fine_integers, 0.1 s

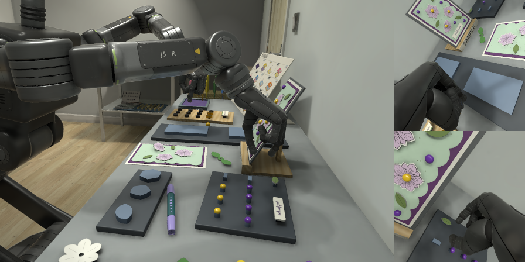R 717 -238 95, 0 0 -100, 100 -7 0, 12, tips 15 28 124, 15 66 126, 6 43 74, -10 40 66, -21 39 60. L 503 137 113, 0 0 -100, -82 57 0, 0, tips 21 -44 80, 18 -46 124, 7 -44 75, -10 -40 66, -22 -39 60. Base. Camera 644 -815 325, -11 94 -32, 99 13 3
71699,-23819,9525,22906,21461,-48,1181,1501,2780,12447,1529,6589,12573,640,4332,7443,-994,4011,6603,-2106,3895,5980,50283,13734,11302,14519,-27859,85,0,2065,-4396,8042,1768,-4559,12371,667,-4363,7478,-992,-3990,6627,-2240,-3860,5966,0,0,0

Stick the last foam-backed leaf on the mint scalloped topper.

73042,-23815,9587,22905,21461,-36,1170,1491,2790,12444,1511,6614,12496,635,4401,7463,-1029,4029,6561,-2159,3908,5927,50309,13750,11282,14513,-27843,105,0,2067,-4452,8053,1731,-4760,12435,669,-4365,7492,-993,-3983,6626,-2238,-3832,5952,2,21,-4
